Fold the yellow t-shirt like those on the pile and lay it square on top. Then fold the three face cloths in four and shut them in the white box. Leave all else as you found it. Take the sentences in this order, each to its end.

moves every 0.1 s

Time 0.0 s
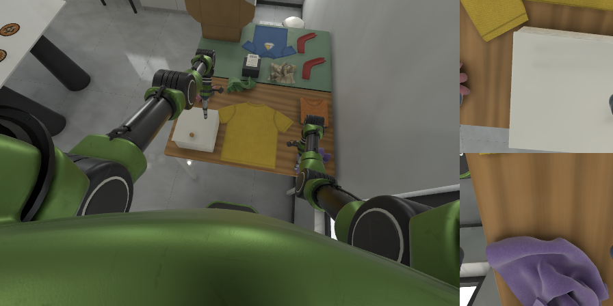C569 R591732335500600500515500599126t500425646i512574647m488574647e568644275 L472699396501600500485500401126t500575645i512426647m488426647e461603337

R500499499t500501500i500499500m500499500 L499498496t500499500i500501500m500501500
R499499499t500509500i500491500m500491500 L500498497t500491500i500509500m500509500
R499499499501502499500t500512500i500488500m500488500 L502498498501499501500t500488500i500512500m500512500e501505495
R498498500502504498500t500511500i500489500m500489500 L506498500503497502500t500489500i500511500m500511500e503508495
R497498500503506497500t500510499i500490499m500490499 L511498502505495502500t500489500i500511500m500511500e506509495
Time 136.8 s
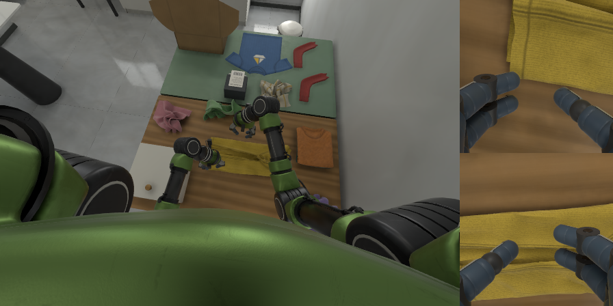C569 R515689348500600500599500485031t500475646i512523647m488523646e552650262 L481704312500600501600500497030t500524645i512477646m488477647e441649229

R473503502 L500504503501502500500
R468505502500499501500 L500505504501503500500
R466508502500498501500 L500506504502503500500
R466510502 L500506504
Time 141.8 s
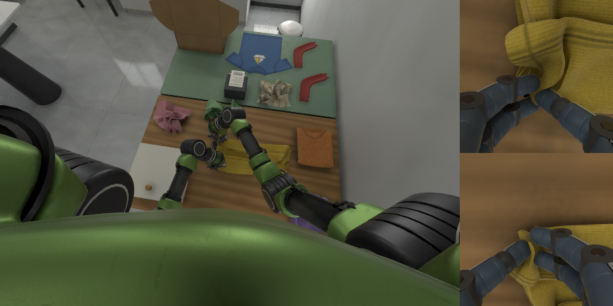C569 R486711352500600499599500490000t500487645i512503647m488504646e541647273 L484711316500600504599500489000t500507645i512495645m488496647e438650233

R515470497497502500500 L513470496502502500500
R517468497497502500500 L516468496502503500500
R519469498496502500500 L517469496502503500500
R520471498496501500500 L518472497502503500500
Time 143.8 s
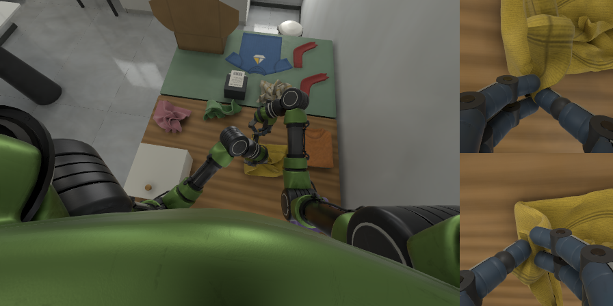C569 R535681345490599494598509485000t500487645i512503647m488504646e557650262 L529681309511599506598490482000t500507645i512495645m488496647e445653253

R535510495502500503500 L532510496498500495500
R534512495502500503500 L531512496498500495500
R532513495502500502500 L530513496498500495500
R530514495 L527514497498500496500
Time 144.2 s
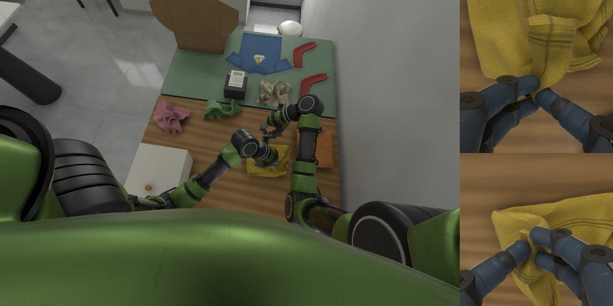C569 R547685343486599496598513485000t500487645i512503647m488504646e560651259 L540685308517599503597484483000t500507645i512495645m488496647e448653257

R527515496501500501500 L524515497498500496500
R525517496500500500500 L522517497
R523520497500500498500 L521520497499500498500
R521523497 L520523497500500498500
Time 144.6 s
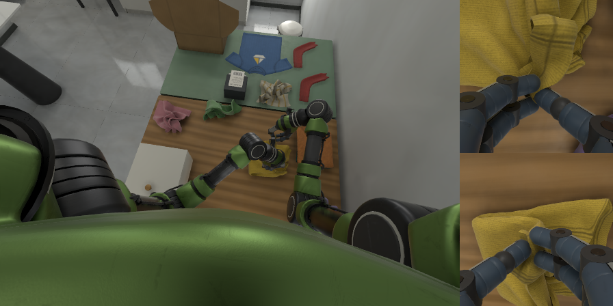C569 R557691342486599497598514485000t500487645i512503647m488504646e562651258 L549691307520598501597481483000t500507645i512495645m488496647e452653259

R520526497500501497500 L518526497500500498500
R518529497500501497500 L517529497500500498500
R517531497500500497500 L516531497
R513529497500500497500 L513529498500500498500
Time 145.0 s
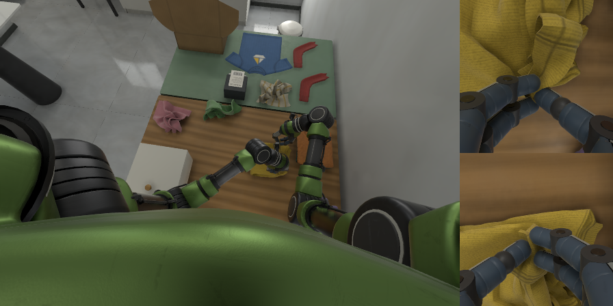C569 R564701341489599497598510485000t500487645i512503647m488504646e562651258 L555701306521598501596479484000t500507645i512495645m488496647e455653261

R510524498 L510524499
R507517499 L505517499
R504511499500500499500 L503511498
L501506498
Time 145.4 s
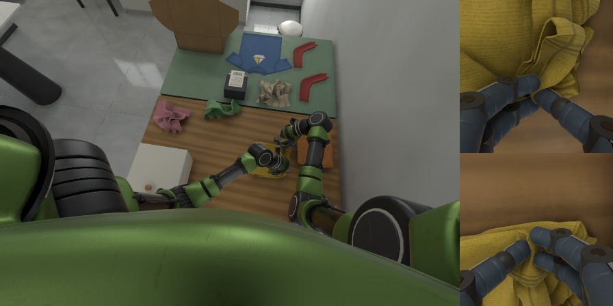C569 R567708341490599496598509485000t500487645i512503647m488504646e563651258 L558708306522597501596478484000t500507645i512495645m488496647e456653262

hold
hold
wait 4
L499499500
R497500500 L497499500 B500499499
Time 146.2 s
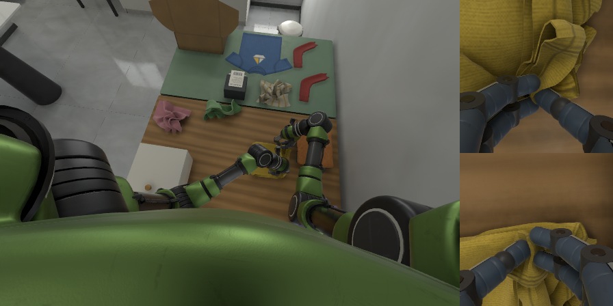C569 R567709341491600496598508485000t500487645i512503647m488504646e563651258 L559709306523597501596478484000t500507645i512495645m488496647e456653262

R494500501 L494499501 B500497498
R490500502500499500500 L491500501500499500500 B501495496
R487499503 L489500502 B501493494
R484500503500498500500 L486500503500498500500 B501491493
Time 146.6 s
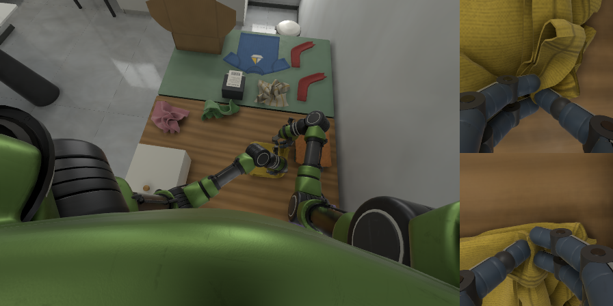C569 R565709342491600496599508485000t500487645i512503647m488504646e563651258 L557709307523597501596478484000t500507645i512495645m488496647e455653261

R480500504500498500500 L483500504500498500500 B501489492
R477499504500498500500 L480500504500497500500 B501488490
R474499505500498500500 L477500504 B501487489
R472499505500497500500 L475499505500497500500 B501486488
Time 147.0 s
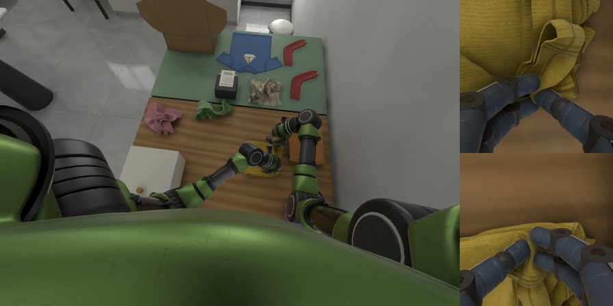C569 R553707346492600496599508489000t500487645i512503647m488504646e558649261 L546707311523597502597478488000t500507645i512495645m488496647e448651260

R470500505500497500500 L473500504500497500500 B501485488
R468500506501497501500 L472500505500497500500 B501485487
R467500505501497501500 L471500504500497500500 B502484487
R466499505500497501500 L471500505500497500500 B502483487
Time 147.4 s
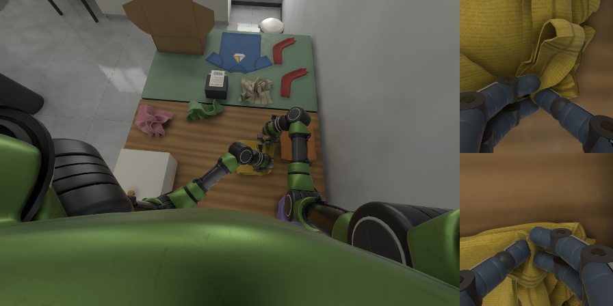C569 R548708346491600496599508491000t500487645i512503647m488504646e561650261 L541708311523597502597477490000t500507645i512495645m488496647e447652255

R466499505500497500500 L471500504500497500500 B501483487
R467499505500497500500 L471500504500497501500 B501484486
R468499504500497500500 L471499503500497501500 B502485487
R469499503500497500500 L472500503500497500500 B502485488
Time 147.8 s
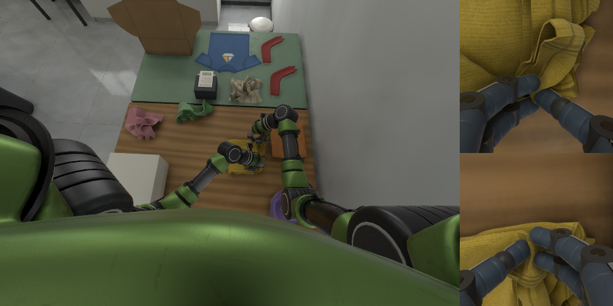C569 R533710346492600495600508496000t500487645i512503647m488504646e556651262 L529710311523597503597478494000t500507645i512495645m488496647e440654247

R470500503500497500500 L474500503500497500500 B501486489
R472500502501497501500 L476500502500497500500 B501487489
R475499502 L478500501 B501488490
R478499501500498501500 L481500501500498500500 B501489491
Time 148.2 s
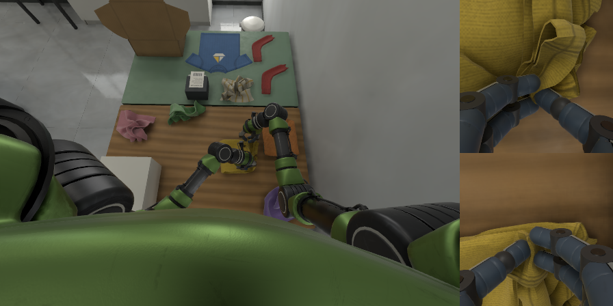C569 R522709349492600495600508498000t500487645i512503647m488504646e552650265 L518709313523597503597477497000t500507645i512495645m488496647e435652244

R481500501500498500500 L484500501500498500500 B501491493
R485500501 L487500500 B501493495
R488500501 L489500501 B500495496
R492499500 L493500500
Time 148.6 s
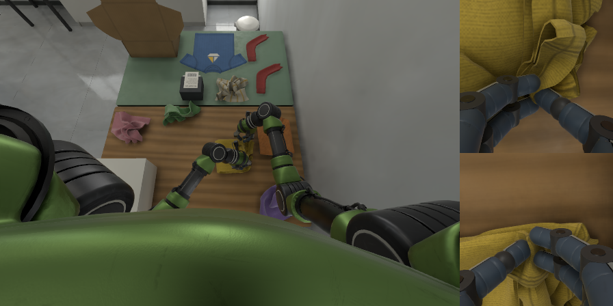C569 R520710352492600495600508501000t500487645i512503647m488504646e555650270 L517710317523597504597477500000t500507645i512495645m488496647e439653243

L496500499500499501500
hold
hold
R500500500 L500500500
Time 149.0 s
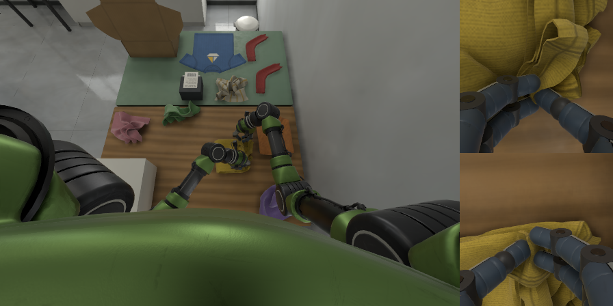C569 R519710352492600495600508501000t500487645i512503647m488504646e555650270 L516710317522597504598478501000t500507645i512495645m488496647e439652242

hold
hold
hold
R500500499500500499500t500529484i500478487m500481489 L500500499502502502500t500473483i500518490m500523486
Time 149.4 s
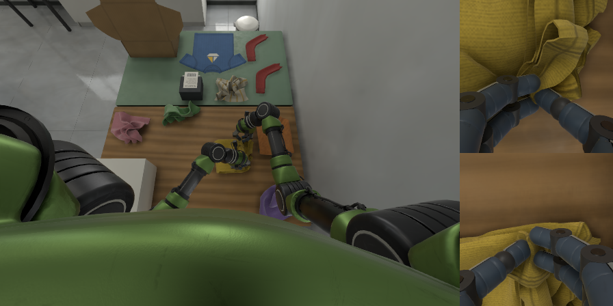C569 R519710352492600495600508501000t500487645i512503647m488504646e555650270 L516710317522597504598478501000t500507645i512495645m488496647e439652242

R501500499500500498500t500517492i500491494m500493495 L501500499503503503500t500487492i500507496m500510493
R501501499499500497500t500502499i500507499m500507500 L502500499504504504500t500504499i500494500m500494498
R501501499499499497500t500496501i500513500m500512501 L502501499504504504500t500510500i500490501m500489499
R501501499499499497500t500494501i500513500m500512501 L502501499504505505500t500512502i500489502m500488500
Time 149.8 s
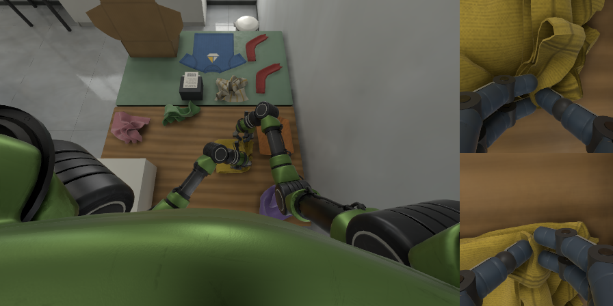C569 R519711352495600494600505502004t500488644i512508646m488509646e554650271 L517711317518598507598482496001t500510644i512491645m488492646e439653243

R501501499500499497500t500493501i500511500m500510501 L502501499504504505500t500510502i500489502
R502500499500500498500i500504500m500503500 L503500499503503503500t500504501m500496501
R504500499t500497500 L505500499t500500501i500494501
R507499499t500500499 L509500499t500499500
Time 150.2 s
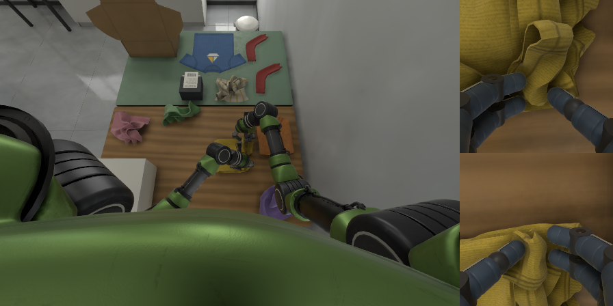C569 R520711352497600494600503502019t500481645i512517646m488517647e554650271 L518711317514598510599487491018t500518646i512482647m488484647e439653245

R510500499t500507498i500496499m500495499 L513500499t500497499i500501500m500502500
R513500500t500514495i500492497m500491497 L517500500t500494497i500506498m500505498
R514500499t500518493i500487495m500487495 L520500500t500493497i500508498
R515499499t500513495i500490497m500490496 L521500500t500496499
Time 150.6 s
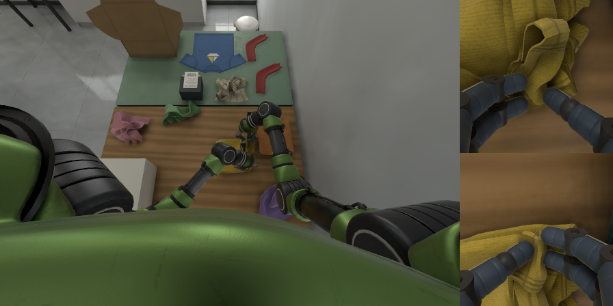C569 R524711352497600494600503502002t500492642i512511644m488511644e555650271 L523711317514598510599487491010t500513644i512485645m488487645e441653248

R514499499t500504499i500496499m500496499 L519499499t500504502i500499501m500497501
R512499500t500501501i500499501m500498500 L515493499i500497502
R510498500t500499501i500501500m500499500 L512486499501501500500i500496502
R508494500t500499501i500501501m500500501 L507484499501502501500i500497502
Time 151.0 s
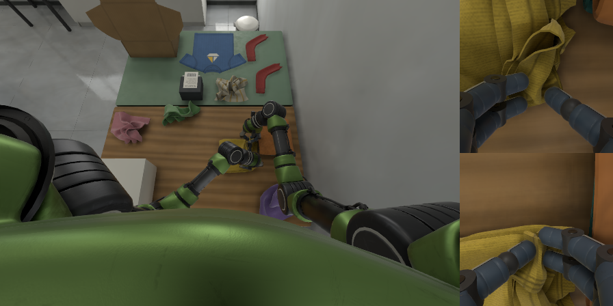C569 R528711352497600494600503502003t500491643i512511645m488511645e556650271 L529709317514598510599487491014t500516645i512484647m488485646e443654251

R506490499500500499500t500498501i500501501 L503485500502504502500i500499500
R504487499i500502501m500501500 L500488500502506503500
R502486499t500498501 L499488500502507503500i500501499
R499486500 L497489499502507503500
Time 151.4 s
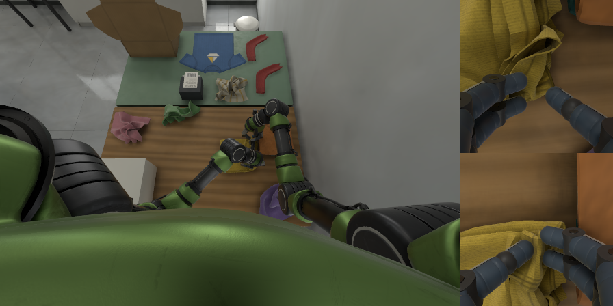C569 R530707352498600494600502502006t500489644i512512646m488512646e557650270 L530704317512599512598490485016t500517646i512484647m488484646e444654252

R496487500m500501501 L495490499503507503500
R492488501t500494501i500504501m500504501 L493492499503507503500
R490489501 L491493500502507503500
R489490501i500503501 L490495500502506502500
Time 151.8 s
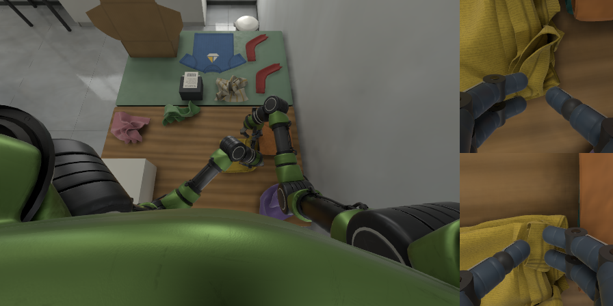C569 R528703353498600494600502502013t500484645i512515646m488515646e556650271 L527701317510599514597494476015t500517646i512484647m488484646e444654252

R490492500 L490497500502504502500
R492494500 L492499499501503501500
R494496500 L495499499501502501500
L497499499
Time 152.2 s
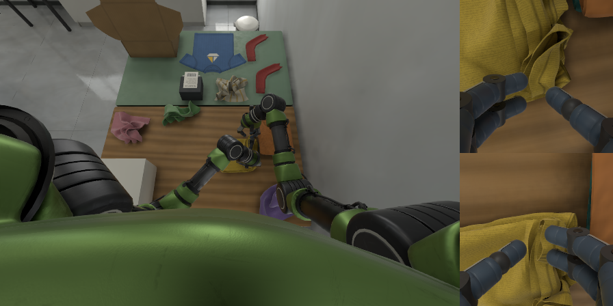C569 R525701353498600494600502502016t500483645i512516647m488516646e555650272 L525701317509598515596496471015t500517646i512484647m488484646e443654251

hold
hold
hold
R498499499t500496500i500505500m500505500 L498499499t500504500i500496500m500496500
R495499498t500488500i500512500m500512500 L495499499499499500500t500512500i500488500m500488500
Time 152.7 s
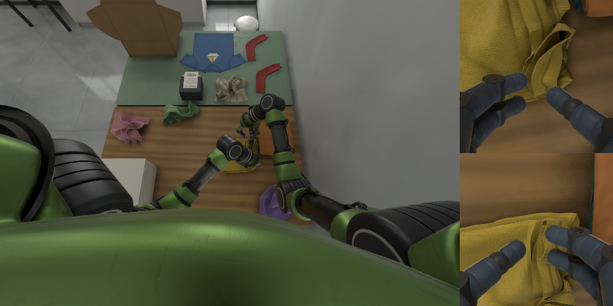C569 R524701353498600493600502502020t500481645i512518647m488518646e555650272 L524701317508598516596496471019t500519646i512483647m488483646e443654251

R489498498t500489500 L490498498499498500500m500488500
R483497498500500499500 L485497497499497500500
R476496497500500498500 L478497497499496500500
R470497496500500497500 L473497497498495500500
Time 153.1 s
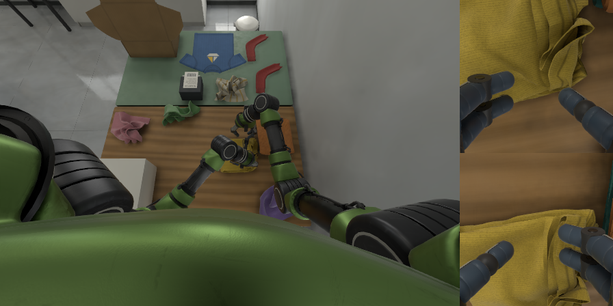C569 R518700353500600493600501502039t500471645i512528647m488527646e553649272 L518700317508599514597496475039t500529646i512472647m488472646e441653248

R467497496500500497500 L471498497498495500500
R466498496 L470499497498495500500
R466500495501500498500 L470500497498494500500
R467502495502500497500 L470501498497494499500
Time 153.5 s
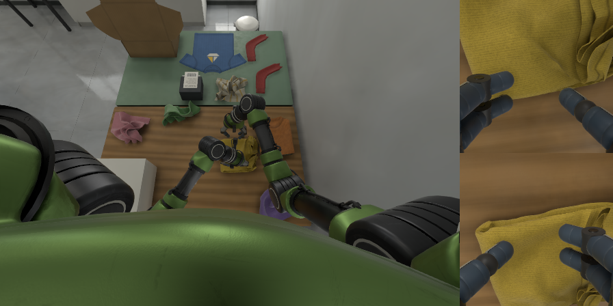C569 R506700351503600494600497502040t500471645i512528647m488528646e550649273 L507700316508599512598495482039t500529646i512472647m488472646e438652241

R467504494502500497500 L470504498496494498500
R468506494503500497500 L471507499496494498500
R471507494502500497500 L475508499496495498500
R477507495 L480507499497495499500
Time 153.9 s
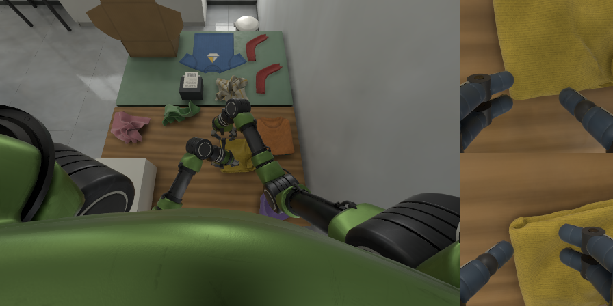C569 R495702350507600496600493502040t500471645i512528647m488528646e545648274 L498702316510599508599491489039t500529646i512472647m488472646e439651235

R484504497501500499500 L486505499
R491503498 L491503499499498500500
R495501498501500500500 L495502499
L498501499
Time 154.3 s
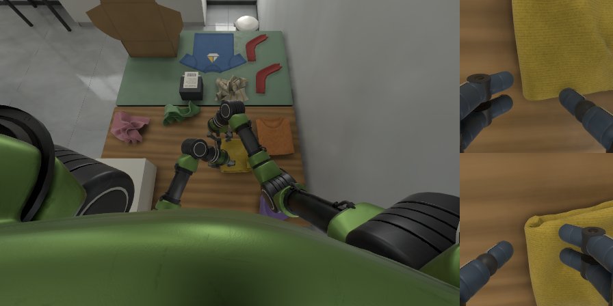C569 R492703349508600497600492502040t500471645i512528647m488528646e544647274 L494703316510599506599490491039t500529646i512472647m488472646e440650233

hold
hold
R501501499 L501501499
R502503498500500499500 L501503499500499500500
R504508498 L501507499
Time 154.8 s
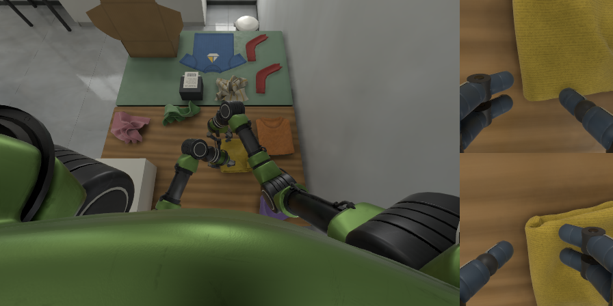C569 R492704349508600497600492502040t500471645i512528647m488528646e544648274 L494704316510599506599490492039t500529646i512472647m488472646e440650233

R504512497500499499500 L502511498499498501500
R504517497500499499500 L502517498499498501500
R503520498500500498500 L502520499499498501500
R502519498 L501520499
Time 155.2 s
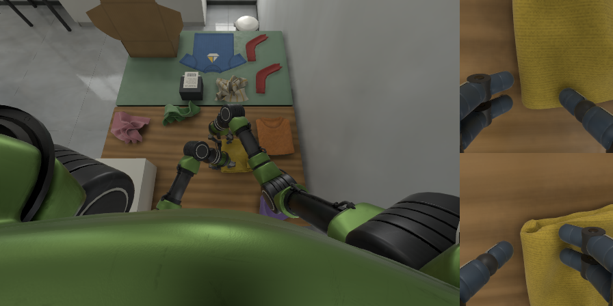C569 R493709349510599497599490503040t500471645i512528647m488528646e544648274 L495709315509599505599491494039t500529646i512472647m488472646e440650233

R501516499 L501516499
R501512499 L500512499
R500508499 L500507499
L500504499t500501500
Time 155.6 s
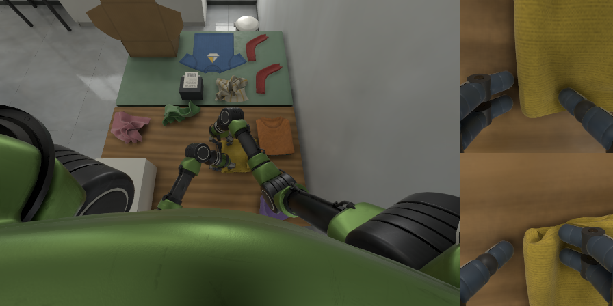C569 R493714349511599497599489502039t500471645i512527647m488527646e543647274 L495714315509599505599491495039t500528645i512472647m488472646e440651234

hold
Rm500501501
hold
Ri500501500
Rt500503501i500496500m500497501 L500502499t500497500i500504500m500504500
R502502499t500504500i500495500m500495500 L501502499t500496500i500505500m500505500
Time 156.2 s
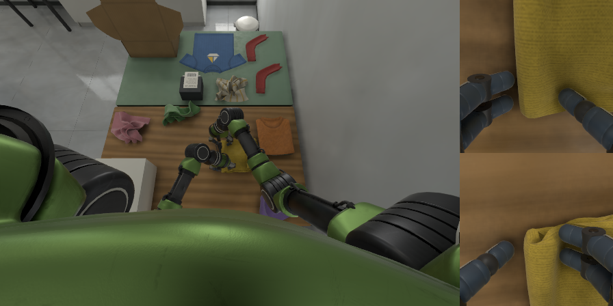C569 R493714349511599497599489502038t500472646i512527647m488527647e543647275 L495714316510599505599490495037t500528645i512474647m488473646e440651234

R504502499t500505500 L503502499i500505500
R505502499t500506500i500495500m500495500 L504502499t500496500i500505500m500505500
R505502499t500505500i500495500m500495500 L504502499t500496500i500505500m500505500
R505502499t500505500i500495500m500496500 L503502499t500497501i500505500
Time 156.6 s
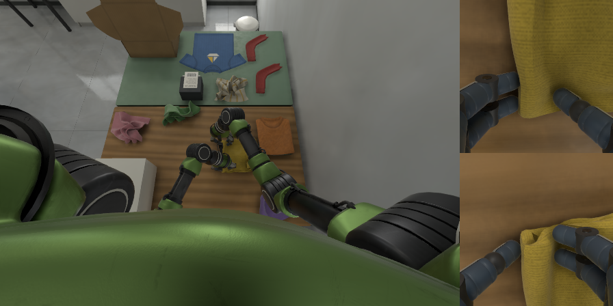C569 R494714349511599497599489502027t500478646i512522647m488522646e544648274 L496714316510599505599491494027t500523645i512479647m488479646e440651235

R505502499t500505500i500495500m500496500 L503502499t500497501i500505500m500505500
R505502499t500505500i500495500m500496500 L504502499t500497501i500505500m500505500
R505502499t500505500i500495500 L504502499t500496501i500506500
R505502499t500505500i500495500m500497501 L504502499t500496501i500506500m500505500
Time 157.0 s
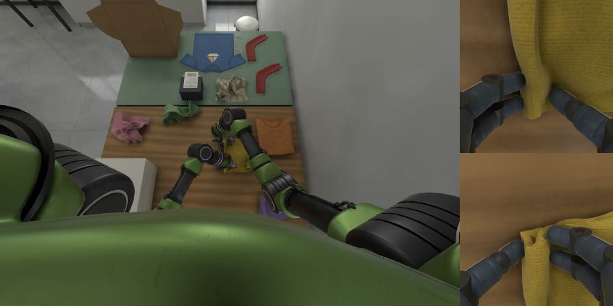C569 R496714349511599497599489502017t500483646i512517646m488518646e544648274 L498714316510599505599491495018t500518645i512483647m488483647e440651235

R504502499t500506500i500495500m500497501 L504503499t500496500i500506499m500505500
R503502499t500506500i500495500m500497501 Lt500495500i500507499m500505500
Rt500506499i500495500m500497501 Lt500495500i500507499m500505500
Rt500507499i500495500m500496501 Lm500506500
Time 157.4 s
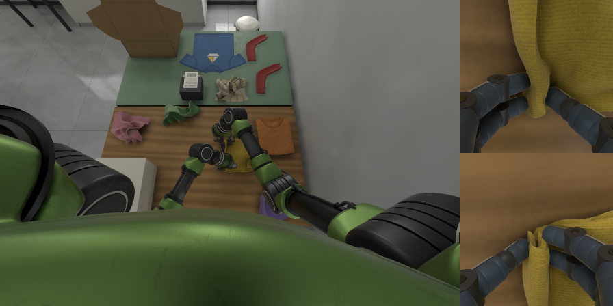C569 R497714349511599497599489502010t500488646i512513647m488515646e545648274 L499714316510599506599491494010t500515645i512487647m488487647e439651236

Rt500507499i500495500 Lt500501500i500506499m500506499
Rt500502499i500494499m500495500 Lt500502500i500507499m500507499
R501503499t500503499i500497499m500498500 Lm500507499
Rt500515493i500488495m500489496 Li500507499m500507499
Rt500527485i500480490m500481491 Li500507499m500507499
